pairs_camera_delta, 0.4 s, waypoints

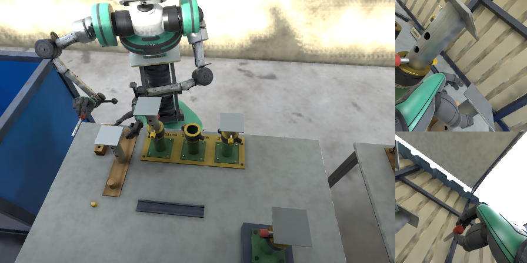R -524 -72 1107, -2 81 -58, -1 -58 -81, 14, tips 15 33 124, 24 63 125, 7 61 125, -10 42 56, -22 42 51. L -335 -6 1083, -69 66 -30, -72 -56 41, 72, tips 15 -4 125, 24 -90 125, 6 -90 126, -10 -40 66, -22 -39 60. Base. Camera 1074, -1 -58 -81

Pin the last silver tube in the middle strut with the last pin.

R: position x=+0 y=+0 z=+0 rotation rx=-0.1 ry=+0.0 rz=+0.0 grip=-14 thumb thumb_x=+1 thumb_y=+16 thumb_z=-5 index index_x=-1 index_y=-8 index_z=-2 middle middle_x=-1 middle_y=-8 middle_z=-3 ring ring_x=+0 ring_y=-1 ring_z=+1 little little_x=+0 little_y=+0 little_z=+1 | L: position x=-51 y=+43 z=-15 rotation rx=+0.0 ry=+0.3 rz=+0.4 grip=-1 thumb thumb_x=+0 thumb_y=+0 thumb_z=+0 index index_x=-1 index_y=+0 index_z=+1 middle middle_x=+0 middle_y=+0 middle_z=+0 ring ring_x=+0 ring_y=+0 ring_z=+0 little little_x=+0 little_y=+0 little_z=+0
